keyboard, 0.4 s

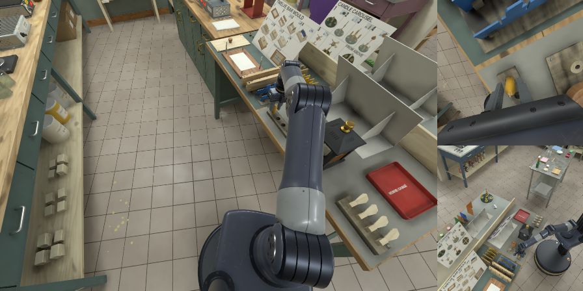R 295 679 669, -1 100 1, 98 1 22, 31. Base. Camera 1590, 0 84 54, 100 0 0

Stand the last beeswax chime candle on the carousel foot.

> r2 x15
